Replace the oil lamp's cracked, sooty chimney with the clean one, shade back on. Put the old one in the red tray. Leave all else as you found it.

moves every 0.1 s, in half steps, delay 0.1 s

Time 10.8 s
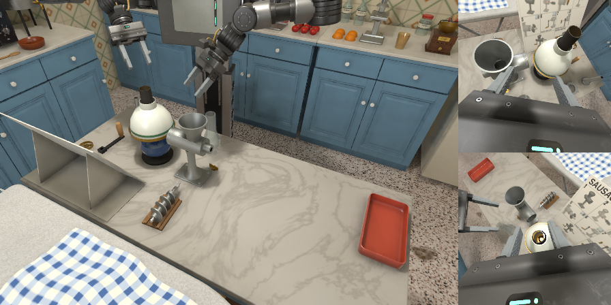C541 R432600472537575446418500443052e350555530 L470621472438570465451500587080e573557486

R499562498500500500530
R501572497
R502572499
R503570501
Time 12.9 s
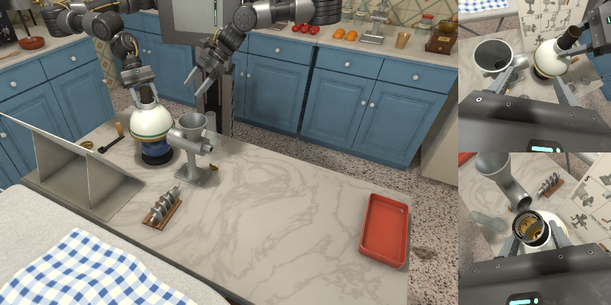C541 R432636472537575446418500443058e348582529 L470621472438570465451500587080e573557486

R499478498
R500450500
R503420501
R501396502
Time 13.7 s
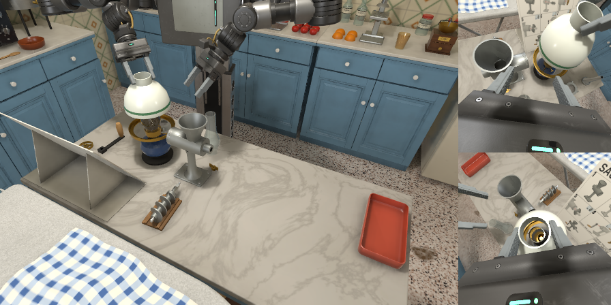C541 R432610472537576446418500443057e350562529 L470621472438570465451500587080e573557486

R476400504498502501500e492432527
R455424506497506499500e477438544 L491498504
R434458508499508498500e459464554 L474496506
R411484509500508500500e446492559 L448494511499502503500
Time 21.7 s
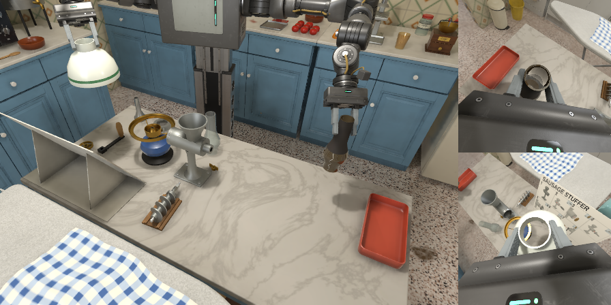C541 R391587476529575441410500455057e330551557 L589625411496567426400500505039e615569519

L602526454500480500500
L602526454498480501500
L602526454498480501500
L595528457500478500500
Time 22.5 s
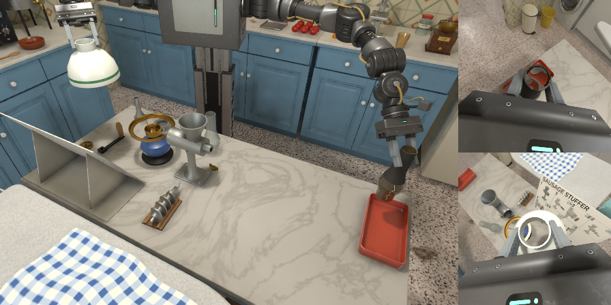C541 R391586475529575441410500455057e330551557 L626636395515567427402500479039e605576506

L519552488
L503534497
L498514501
hold
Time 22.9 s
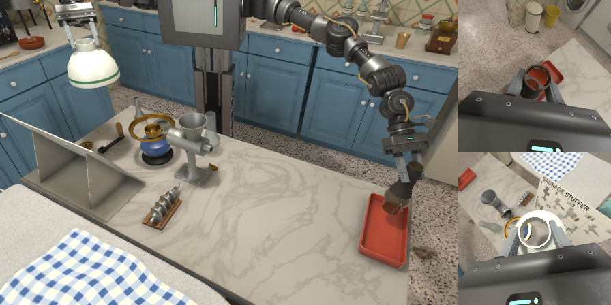C541 R392586475529575441410500455057e330551557 L632647392516567428403500478039e596584499

hold
hold
hold
hold
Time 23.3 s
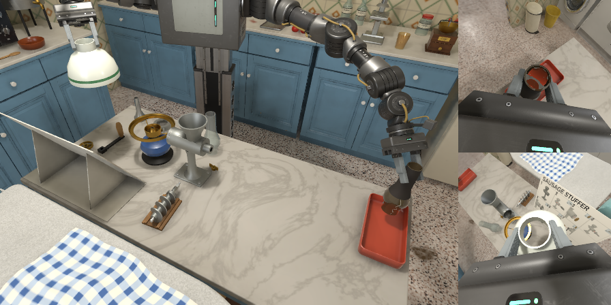C541 R391586475529575441410500455057e330551557 L632647392516567428403500478039e596585499

L500514500
L500530500
L501546502
L500552500
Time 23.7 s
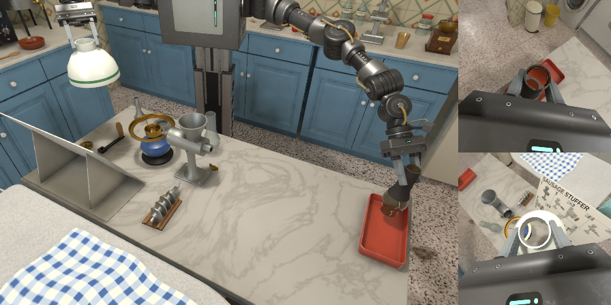C541 R391586476529575441410500455057e330551557 L632650392516567428403500478039e594587498

L500544500
L498528501
L499512503
hold
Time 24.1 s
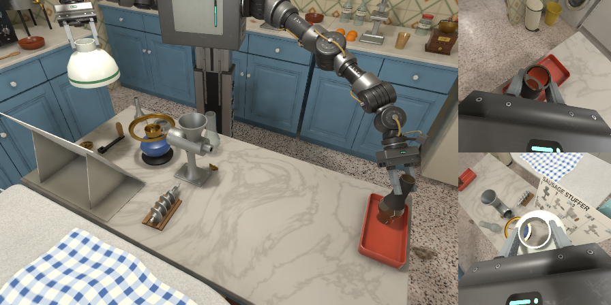C541 R391586475529575441410500455057e330551557 L631659391516567428402500478039e589595495

hold
hold
L503504501500500500540
hold
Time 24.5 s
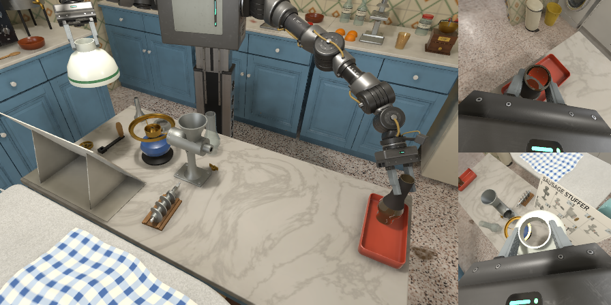C541 R391586476529575441410500455057e330551557 L631659392516567428403500478039e588596495

hold
hold
hold
hold
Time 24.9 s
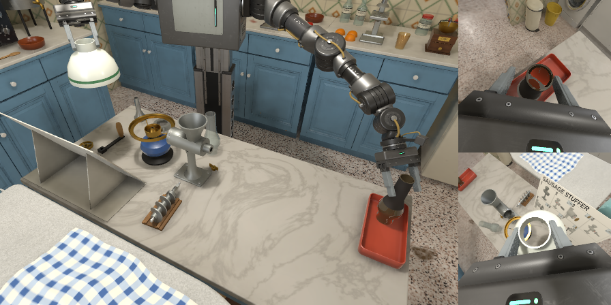C541 R392586475529575441410500455057e330551557 L632660392516567427403500478079e589596495

hold
L499486509
L497470519
L494442537
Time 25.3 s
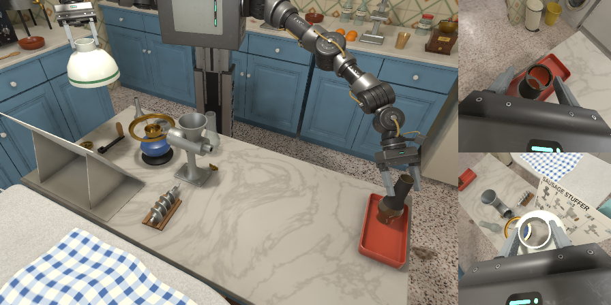C541 R391587475529575441410500455057e330551557 L631658392517567428403500478079e596591499

L486424549
L479428550
L469452541500504500500
L451476538502514499500
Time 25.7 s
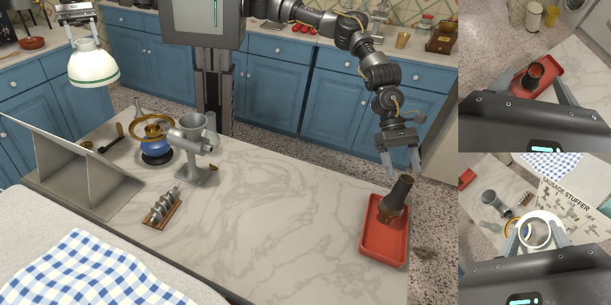C541 R392586476529575441410500455057e330551557 L629646400517566427403500477079e609581510

L434492540504526500500
L416498548504532500500
L400500556502536499500
L390502563502538499500
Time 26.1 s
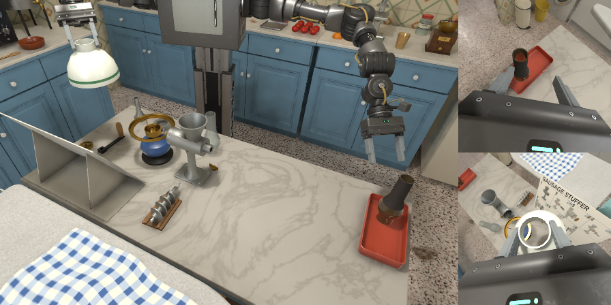C541 R391586475529575441410500455057e330551557 L614643410505568427400501495079e618578522

L390502563502536499500
L391504560504536498500
L391504560504536500500
L391504560504538500500
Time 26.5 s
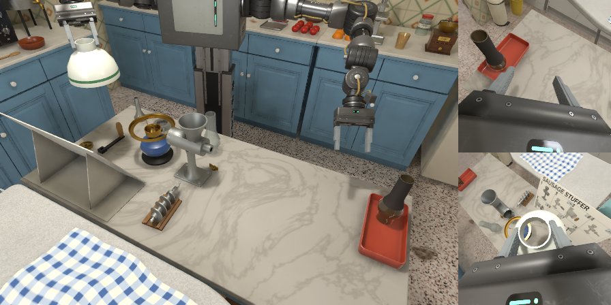C541 R391586476529575441410500455057e330551557 L592643423487569429402503520079e622577529

L391504562502540499500
L392504564502540499500
L390504565504538500500
L389502565504540500500e495494489
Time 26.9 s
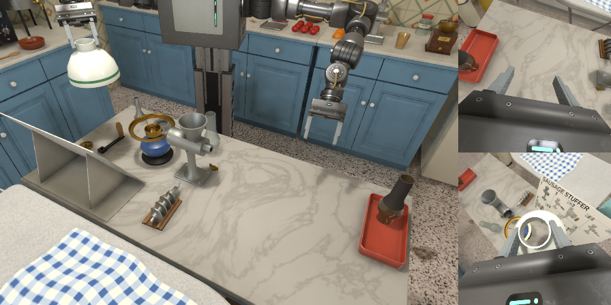C541 R391586476529575441410500455057e330551557 L569644436470570436411503545079e623578531

L392504564504540498500
L393502561502540499500
L394504563504540498500
L397502564504538498500
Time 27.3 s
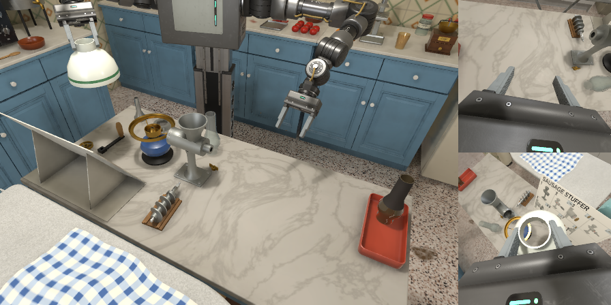C541 R391586476529575441410500455057e329551557 L547645449454572448427503568079e621577527

L395502565504538498500
L397502564502536499500e475494456
L395500565503534501500
L396500567504534498500
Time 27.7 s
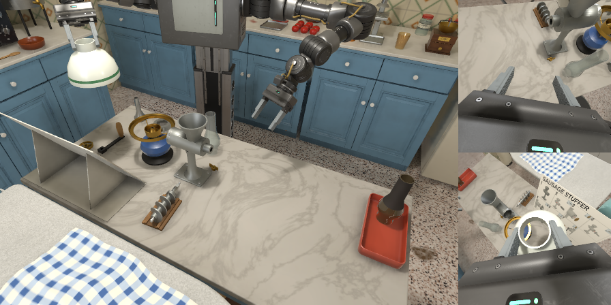C541 R391586476529575441410500455057e329551557 L529645460444573461444502583079e617577521

L396502567504536498500
L399502563502536499500
L402502562502534499500e441498436
L424500551502526499500
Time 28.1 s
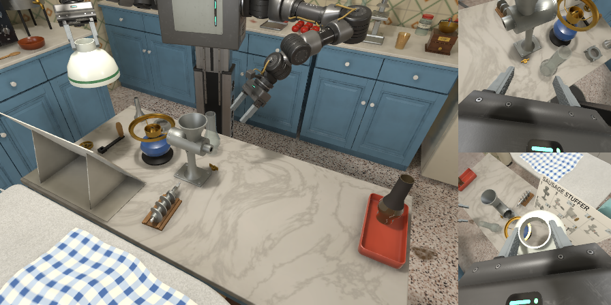C541 R391586476529575441410500455057e330551557 L507645473437574477466501594079e608577509

L448500537502518499500
L475500519503510501500
hold
hold
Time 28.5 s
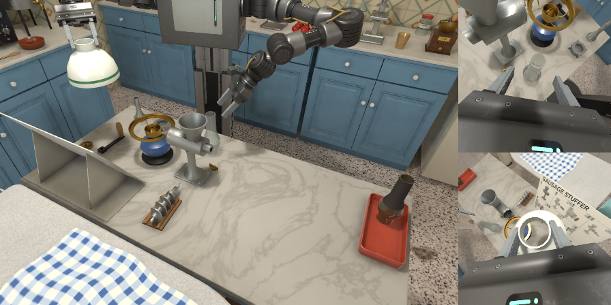C541 R391586475529575441410500455057e329551557 L495646481435575487480500598079e600577501

hold
hold
L491508499
L482518499
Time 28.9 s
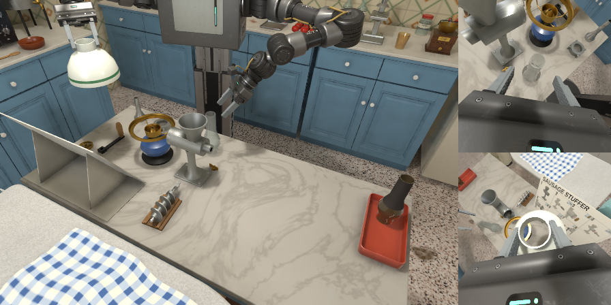C541 R391586476529575441410500455057e329551557 L495646481435575487481500598079e600577501

L468536496
L456550494
L454554493
L458548493
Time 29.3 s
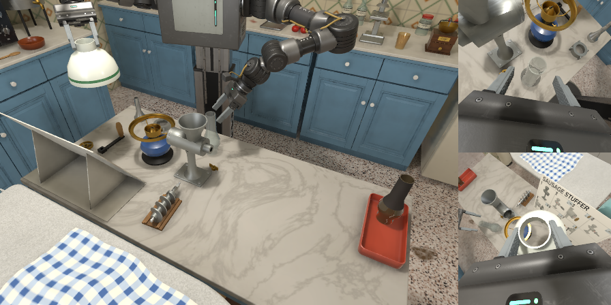C541 R391586476529575441410500456057e330551557 L488654480435575488481499598079e592584495

L468536496
L480524498
L491510499
hold
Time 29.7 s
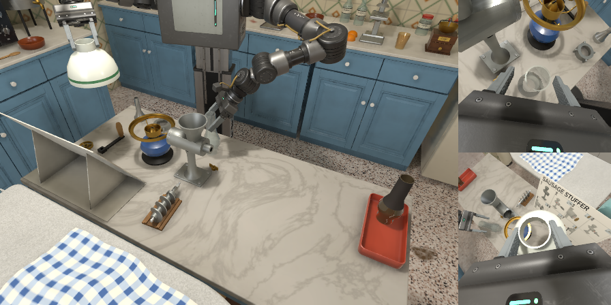C541 R391586475529575441410500455057e330551557 L482660479435575488481499598079e587588493

L500498500
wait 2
L500500500500500500460
L501500502500500500460
L501500502500500500460
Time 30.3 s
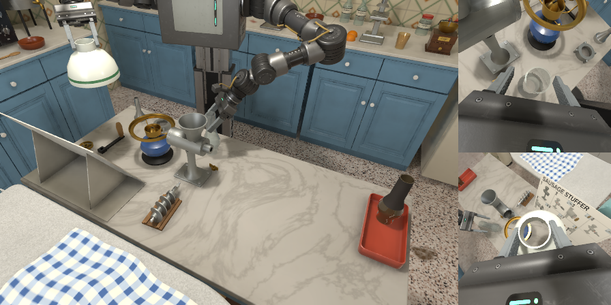C541 R391586476529575441410500455057e329551557 L482661479435575487481499598079e587588492

L501498502500500500464
L500498500
hold
hold
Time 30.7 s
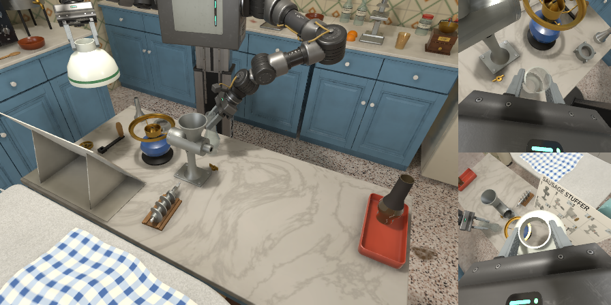C541 R391586476529575441410500455057e330551557 L482661479435575488481499598039e587588492

hold
L500490500498500501492
L500474500e501478497
L501448502
L501416502
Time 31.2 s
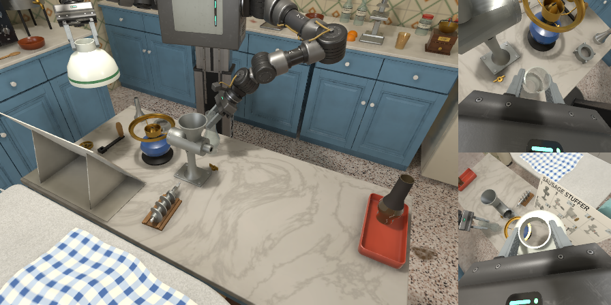C541 R391586475529575441410500455057e330551557 L482659479435575487480500598039e587586492

L501394502
L500384500
L494384500e496414502
L484384498
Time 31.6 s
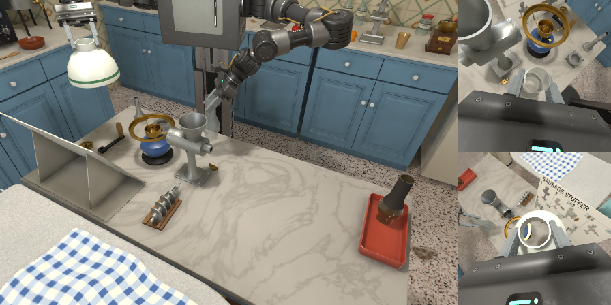C541 R391586476529575441410500455057e330551557 L482639479435575487481500598039e588574492

L466400497499496498500
L446430494500490500500
L422458489500486500500
L401478485500484500500
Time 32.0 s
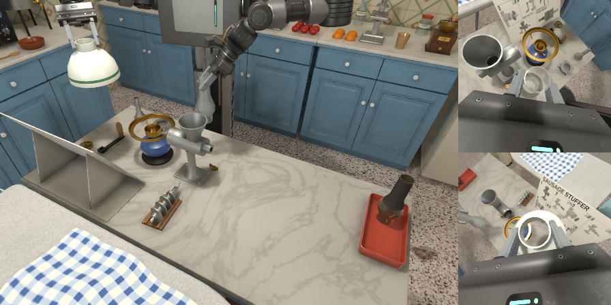C541 R391586476529575441410500455057e330551557 L474618478436575484476500597039e577557488

L390488485500484500500
L386490486500482500500e372472468
L384488487500482500500e365472478
L386488486498482501500e367476488
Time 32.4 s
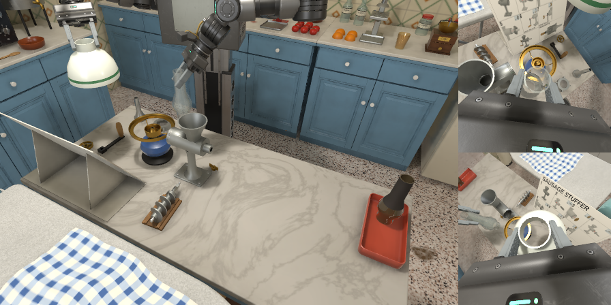C541 R391586475529575441410500456057e330551557 L454616475438575478466500594039e558553482

L395494487498484501500e379486496
L409506488498484501500e394498500
L435518490500488500500e423508502
L468530496
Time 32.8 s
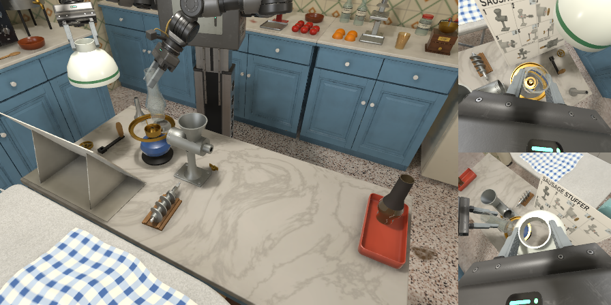C541 R391586476529575441410500455057e330551557 L430616472441575470454500589039e529550481

L490528498
L502516499
hold
hold
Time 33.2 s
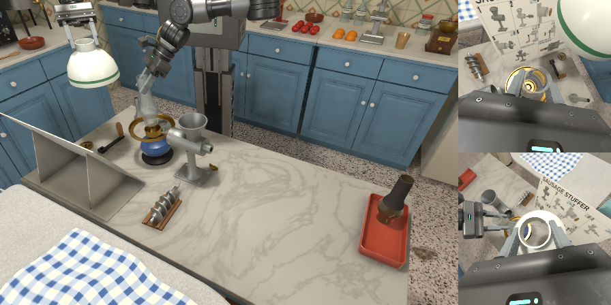C541 R391586475529575441410500455057e330551557 L428621472442575469453500588039e527553481

L499498503
hold
hold
L501508502
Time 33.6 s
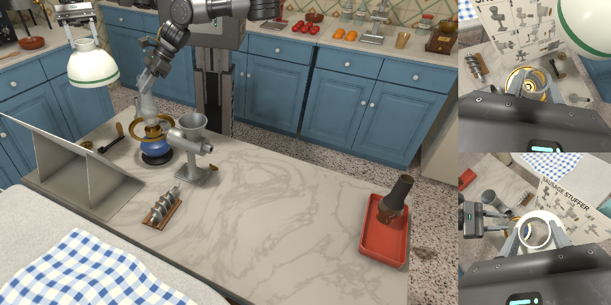C541 R391586476529575441410500455057e330551557 L428621472442575469453500588039e527553481

L500518500
L500526500
L500528500
L501530502
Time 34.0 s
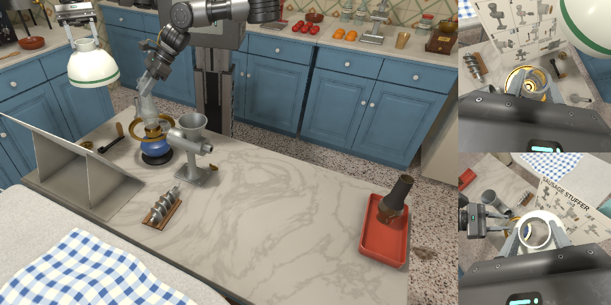C541 R391586476529575441410500455057e330551557 L427624472442575469453500588039e526556480

L503528501
L503524501
L503522501
L500512500
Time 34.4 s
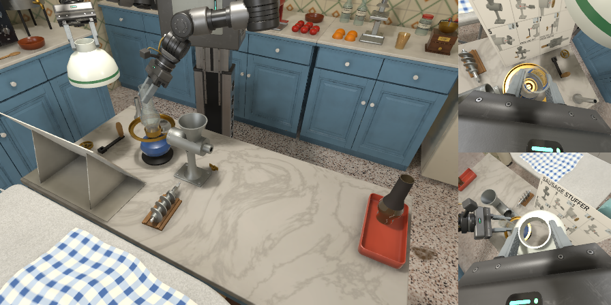C541 R391586476529575441410500455057e330551557 L428630472442575469453500588039e526560479

hold
hold
L501502502500500500540
L500502500500500500540
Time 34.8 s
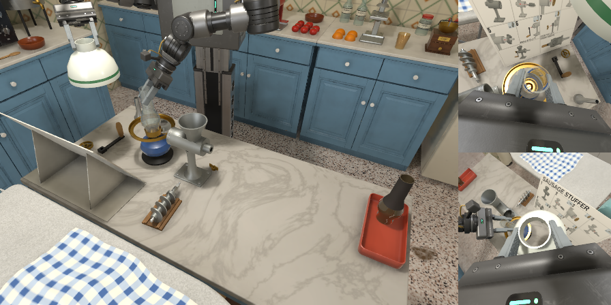C541 R391586476529575441410500455057e330551557 L427631472442575469453500588039e526561479

L500502500500500500540
L500500500500500500530
hold
hold
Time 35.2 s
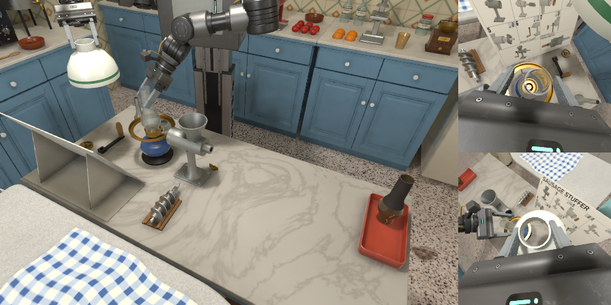C541 R391586475529575441410500455057e330551557 L427632472442575469453500588079e526562479

L505492502
L511478506
L522454512
L534428519
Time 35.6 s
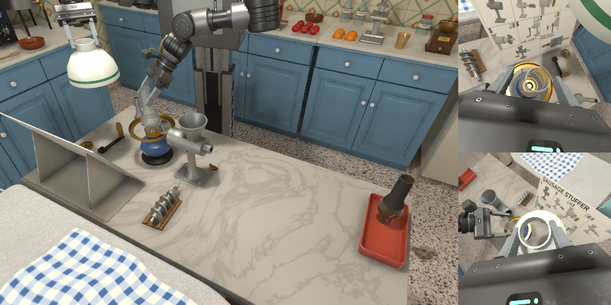C541 R391586475529575441410500455057e330551557 L429629472442575469453500588080e527560479

L547414515e548430512
L561420505e564436515
R511498500 L576432490e584452515
R527500497500498500500 L589448474e599472515
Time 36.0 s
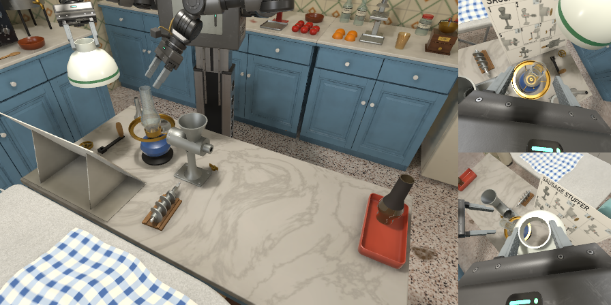C541 R391586476529575441410500455057e330551557 L439613474442575469453500588080e536548481

R556502494500494500500 L595456463e606484517
R588504492500492500500 L598460460e606490521
R608506490500490500500 L583466466e587494522
R617508491500488500500 L560474477e560496519
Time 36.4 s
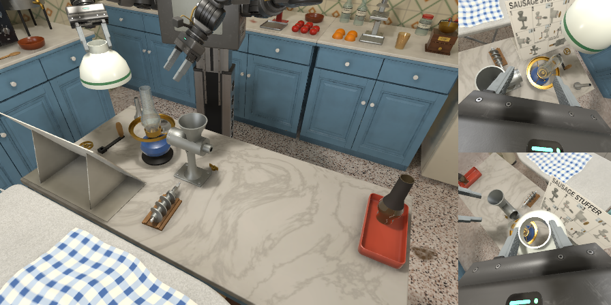C541 R404587474532575442412500452057e334549551 L458604467442575469453500588080e557544485

R611508491500488500500 L531486487e535496512
R601512493500488500500 L511494495500500500500e515500505
R579528493500492500500
R554556495500494500500
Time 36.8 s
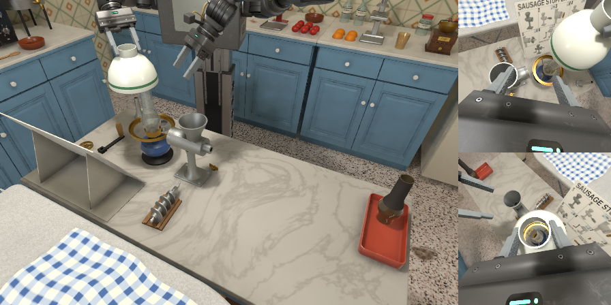C541 R428591472536575445417500445057e348547535 L464601465441575469453500588080e566544488

R532568498
R512562502
R502536504
R497514503
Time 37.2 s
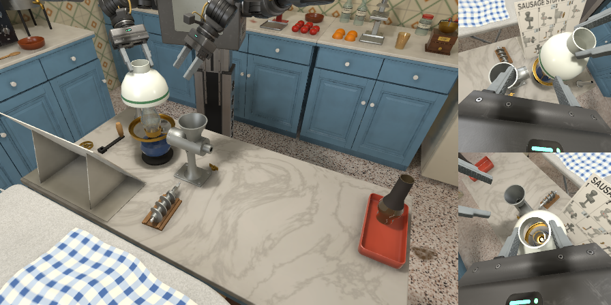C541 R433603471537575446418500443057e350553531 L464601464441575469453500588080e566544488

hold
R501498502
hold
R500500500
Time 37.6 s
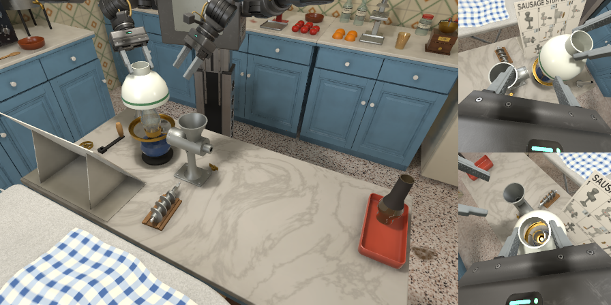C541 R432603472537575446418500443057e350555530 L464601465441575469453500588080e566544488

R498512501
R498526501
R501548502
R501566502
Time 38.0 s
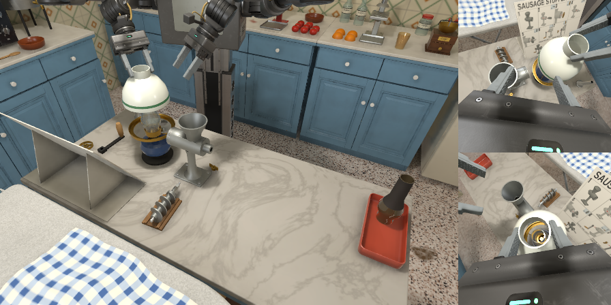C541 R432609471537575446417499444057e350559530 L464601465441575469453500588080e566544488

R501580502
R498580501e493554499
R499576503
R499568503
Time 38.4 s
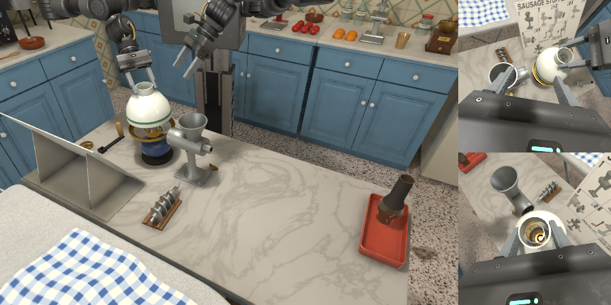C541 R432625471537575446418500443057e349570529 L464601465441575469453500588080e566544488

R501552502
R501538502
R501526502
R501520502
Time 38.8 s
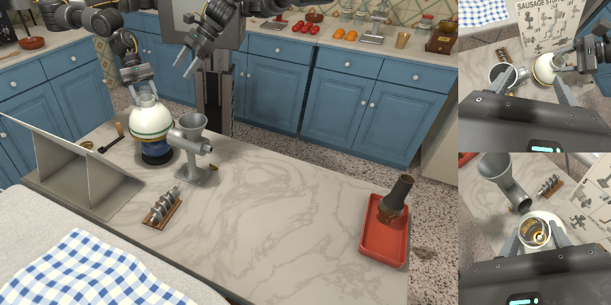C541 R432635472537575446418500443057e348578529 L464601465441575469453500588080e566544488

R500510500
hold
R498502501
hold
hold
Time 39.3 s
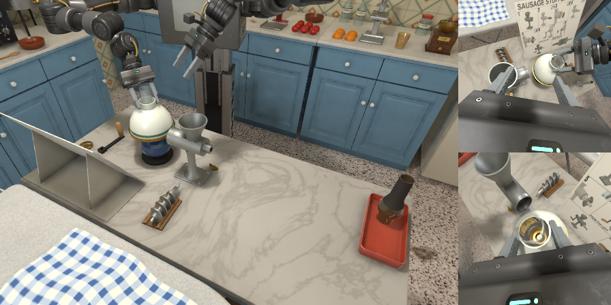C541 R432636472537575446418500443057e348579529 L464601465441575469453500588080e566544488

R500504500500500500539
hold
hold
R500500500
hold
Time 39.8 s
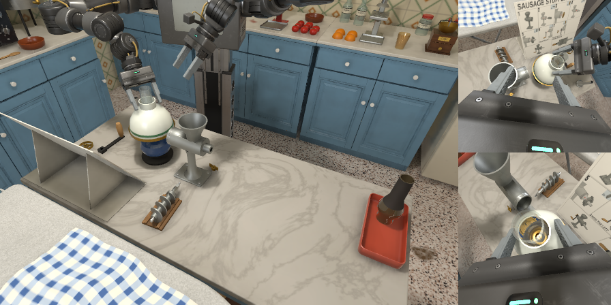C541 R432636472537575446418500443084e348579529 L464601465441575469453500588080e566544488

hold
R497492503
R493478509
R488454518
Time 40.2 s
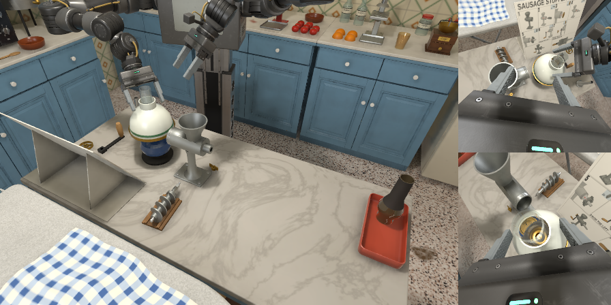C541 R432636472537575446418500443096e348579529 L464601465441575469453500588080e566544488

R480428530
R470410538
R460402540e467420542
R450404536
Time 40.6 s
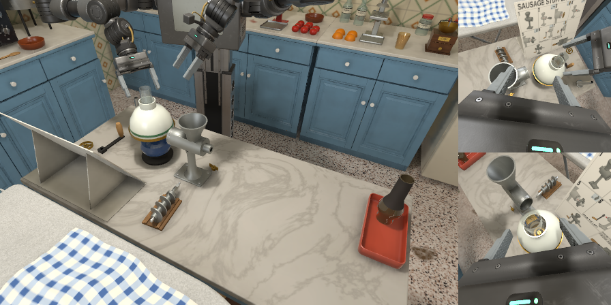C541 R428623477537575445417500444096e344569533 L464601465441575469453500588080e566544488

R441406531
R440412527
R439412525
R446424522
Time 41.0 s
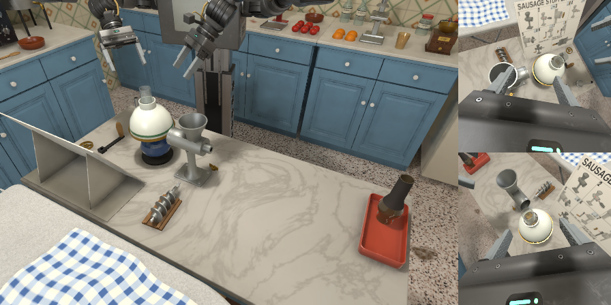C541 R417604484537575445417500444096e336556545 L464601465441575469453500588080e566544488

R462446518
R480470510
R493488503
hold
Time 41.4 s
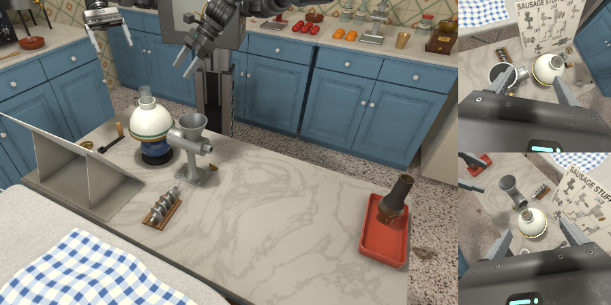C541 R409592488537575445418500443096e331551554 L464601465441575469453500588080e566544488

hold
hold
R500500500
hold
